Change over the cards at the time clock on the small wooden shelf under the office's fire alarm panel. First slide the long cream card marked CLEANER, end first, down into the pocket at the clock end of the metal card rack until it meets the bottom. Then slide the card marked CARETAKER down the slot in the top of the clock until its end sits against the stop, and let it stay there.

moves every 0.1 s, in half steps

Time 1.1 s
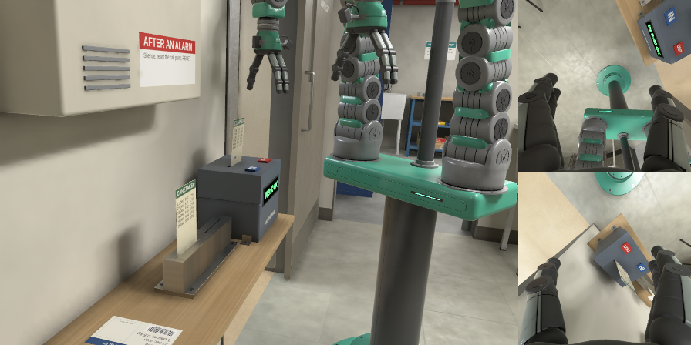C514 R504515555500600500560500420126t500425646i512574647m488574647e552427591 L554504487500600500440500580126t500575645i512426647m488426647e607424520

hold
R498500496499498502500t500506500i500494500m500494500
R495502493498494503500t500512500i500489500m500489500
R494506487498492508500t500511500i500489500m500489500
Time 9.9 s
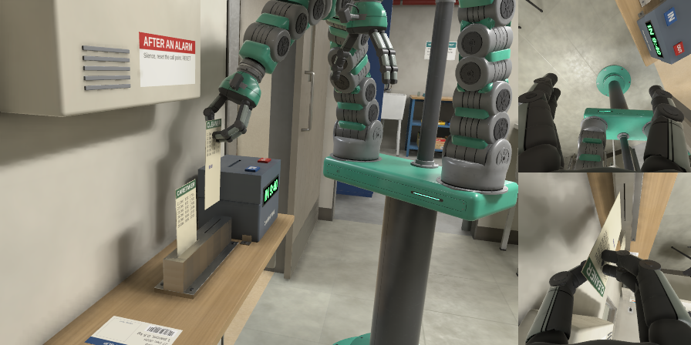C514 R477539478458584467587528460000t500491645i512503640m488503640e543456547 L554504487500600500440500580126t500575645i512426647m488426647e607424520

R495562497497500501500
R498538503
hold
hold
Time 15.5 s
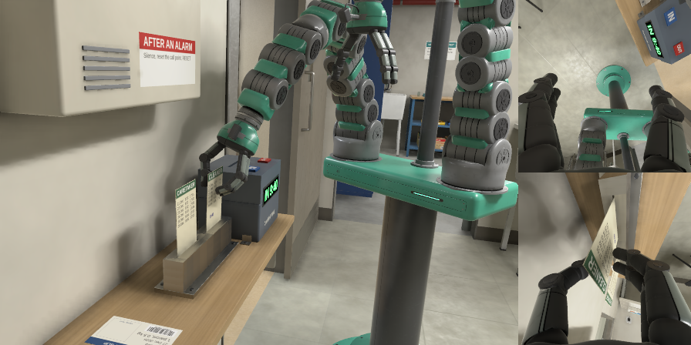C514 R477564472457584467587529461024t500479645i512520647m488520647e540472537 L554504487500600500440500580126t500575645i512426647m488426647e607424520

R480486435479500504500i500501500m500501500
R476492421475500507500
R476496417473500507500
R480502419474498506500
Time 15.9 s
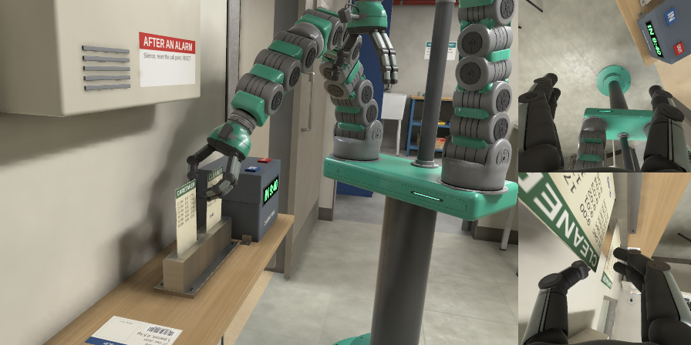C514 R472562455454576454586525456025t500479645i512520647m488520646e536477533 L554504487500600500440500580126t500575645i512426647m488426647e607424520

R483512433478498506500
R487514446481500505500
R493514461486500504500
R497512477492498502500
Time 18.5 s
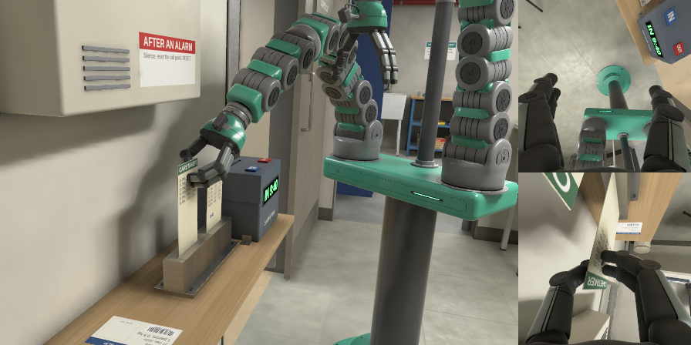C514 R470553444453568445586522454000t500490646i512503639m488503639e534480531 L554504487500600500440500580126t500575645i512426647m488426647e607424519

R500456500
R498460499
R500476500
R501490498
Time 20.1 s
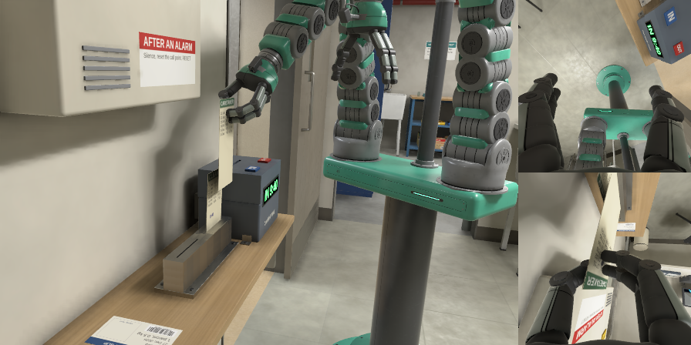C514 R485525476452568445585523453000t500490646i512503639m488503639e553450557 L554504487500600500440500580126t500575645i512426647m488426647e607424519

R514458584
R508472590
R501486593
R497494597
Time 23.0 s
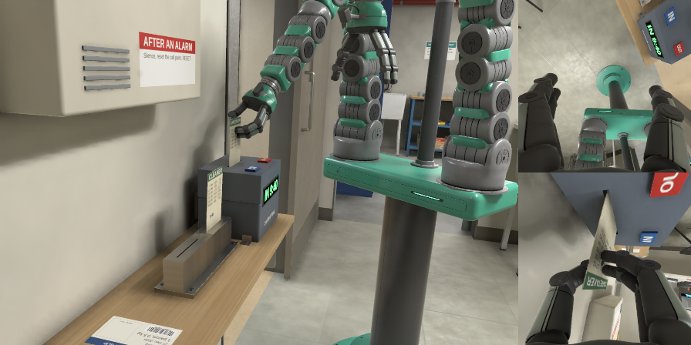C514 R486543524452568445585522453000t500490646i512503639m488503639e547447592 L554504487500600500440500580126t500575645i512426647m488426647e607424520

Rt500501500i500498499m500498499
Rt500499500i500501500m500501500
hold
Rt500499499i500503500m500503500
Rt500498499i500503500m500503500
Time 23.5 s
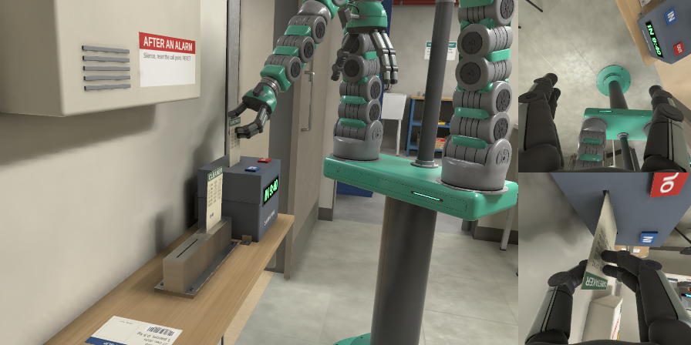C514 R486543524452568445585522453000t500488646i512504639m488504639e547447592 L554504487500600500440500580126t500575645i512426647m488426647e607424520

Rt500493499i500508502m500508502
Rt500489500i500514505m500514505
Ri500514506m500514506
hold
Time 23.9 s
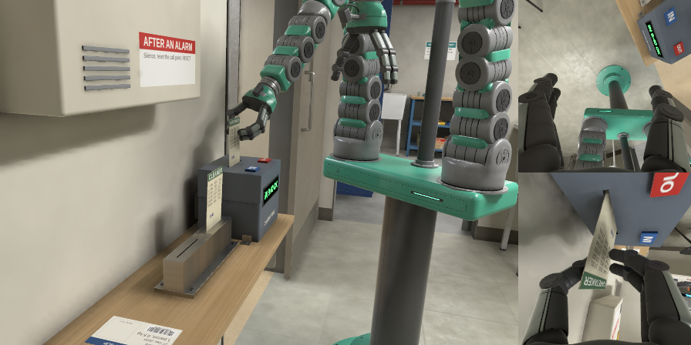C514 R486543524452568445585522453021t500478645i512516644m488517644e547447592 L554504487500600500440500580126t500575645i512426647m488426647e607424520

R501498503i500505502
R504484516i500503501m500503501
R508468530i500502501m500502501
R510460538
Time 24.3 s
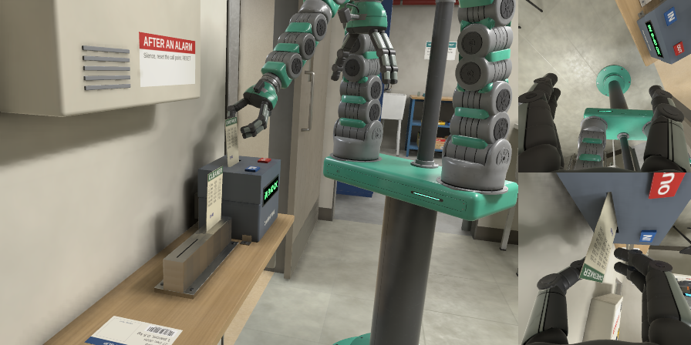C514 R487539527452568445585522453028t500477646i512522646m488522646e549444597 L554504487500600500440500580126t500575645i512426647m488426647e607424519

R512460539
R518456541
R522450543
R528450544
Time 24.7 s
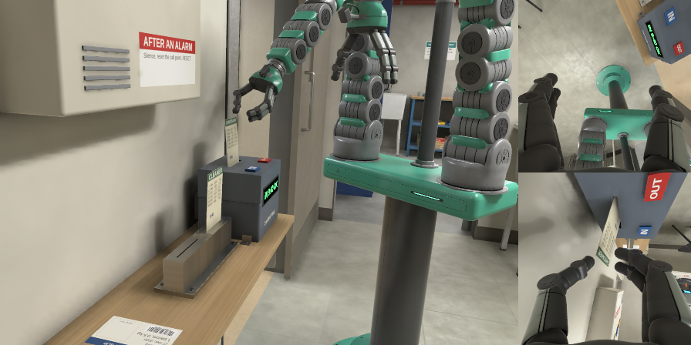C514 R491529536452568445585522453029t500477646i512522646m488522646e555439609 L554504487500600500440500580126t500575645i512426647m488426647e607424519

R530450545
R531446546
R530450545
R517468526
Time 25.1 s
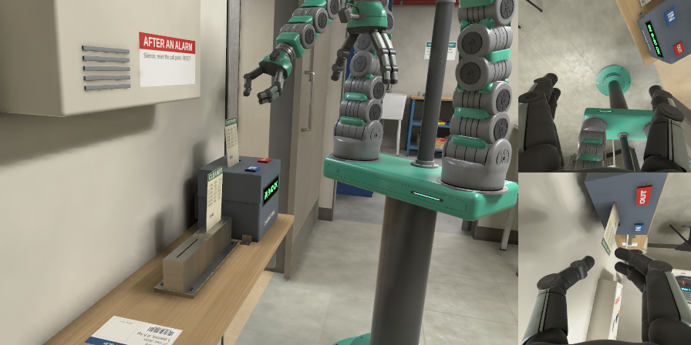C514 R497520545452568445585522453029t500477646i512522646m488522646e565434623 L554504487500600500440500580126t500575645i512426647m488426647e607424519

R506490510
hold
hold
hold
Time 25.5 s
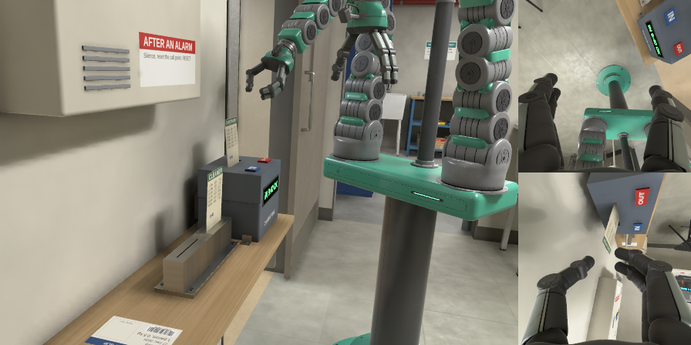C514 R498517547452568445585522453029t500477646i512522646m488522646e566434625 L554504487500600500440500580126t500575645i512426647m488426647e607424520

hold
hold
hold
hold
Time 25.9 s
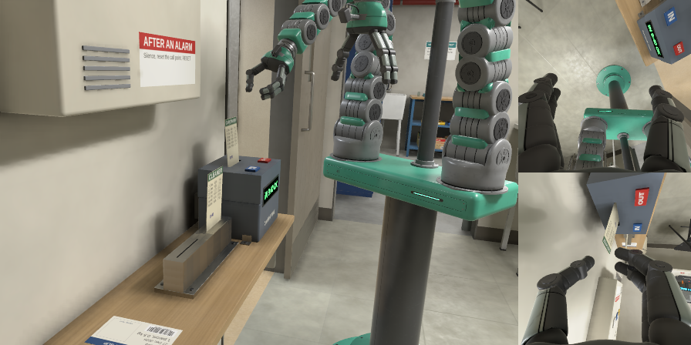C514 R498517547452568445585522453029t500477646i512522646m488522646e566434625 L554504487500600500440500580126t500575645i512426647m488426647e607424520

hold
hold
hold
hold
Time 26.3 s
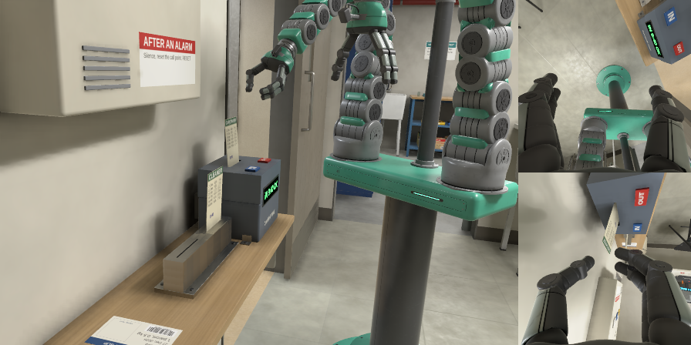C514 R498517547452568445585522453029t500477646i512522646m488522646e566434625 L554504487500600500440500580126t500575645i512426647m488426647e607424520

done
